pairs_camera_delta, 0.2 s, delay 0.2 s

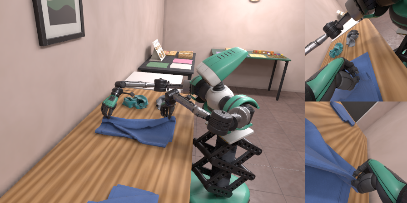R -282 96 1446, -29 90 33, -27 25 -93, 0, tips 16 38 124, 22 53 126, 2 49 126, -12 47 122, -28 49 109. L 104 101 1405, -4 92 38, 10 38 -92, 0, tips 15 -47 121, 21 -62 124, 5 -59 125, -12 -58 122, -28 -59 109. Base. Camera 1540, 3 -92 -39

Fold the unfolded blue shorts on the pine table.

R: position x=+0 y=+1 z=-2 rotation rx=+0.2 ry=+0.0 rz=+0.0 thumb thumb_x=+4 thumb_y=+36 thumb_z=-20 index index_x=-3 index_y=-21 index_z=-10 middle middle_x=+4 middle_y=-13 middle_z=-7 ring ring_x=+0 ring_y=+0 ring_z=+0 little little_x=+0 little_y=+0 little_z=+0 | L: position x=+0 y=+1 z=-2 rotation rx=+0.2 ry=+0.0 rz=+0.0 thumb thumb_x=+5 thumb_y=-26 thumb_z=-16 index index_x=-1 index_y=+14 index_z=-6 middle middle_x=+0 middle_y=+10 middle_z=-5 ring ring_x=+0 ring_y=+0 ring_z=+0 little little_x=+0 little_y=+0 little_z=+0 | base forward=+0 left=+1 turn_left=+0.0
